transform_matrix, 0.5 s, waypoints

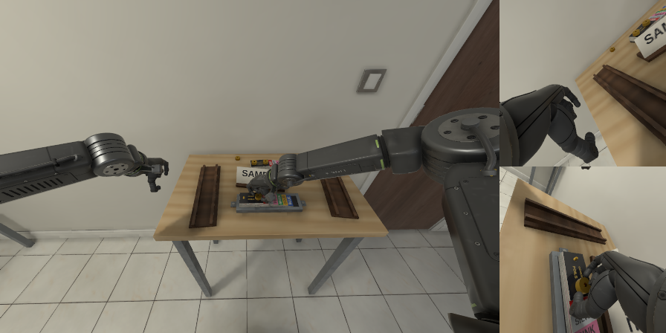R 527 -41 39, -1 -1 -100, 67 74 -1, 17, tips 13 18 91, 14 60 91, 5 36 62, -8 33 54, -18 33 48. L 520 263 133, 0 0 -100, -100 0 0, 33, tips 13 -8 91, 13 -70 93, 6 -37 62, -9 -34 56, -18 -32 49. Base. Camera 139 -1 507, 77 -2 -64, -2 -100 0
right matrix: -0.739 0.674 -0.007 0.527 0.674 0.739 -0.010 -0.041 -0.002 -0.012 -1.000 0.039; gripper: 0.017; thumb: 0.013 0.018 0.091; index: 0.014 0.060 0.091; middle: 0.005 0.036 0.062; ring: -0.008 0.033 0.054; little: -0.018 0.033 0.048
left matrix: -0.003 -1.000 0.005 0.520 -1.000 0.003 -0.003 0.263 0.003 -0.005 -1.000 0.133; gripper: 0.033; thumb: 0.013 -0.008 0.091; index: 0.013 -0.070 0.093; middle: 0.006 -0.037 0.062; ring: -0.009 -0.034 0.056; little: -0.018 -0.032 0.049
base: 0.000 0.000 0.000

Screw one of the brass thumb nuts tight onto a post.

right matrix: -0.755 0.656 -0.002 0.529 0.656 0.755 -0.001 -0.041 0.001 -0.003 -1.000 0.040; gripper: 0.013; thumb: 0.014 0.023 0.091; index: 0.014 0.055 0.091; ring: -0.008 0.034 0.055; little: -0.018 0.033 0.050
left ring: -0.009 -0.033 0.056; little: -0.017 -0.032 0.049
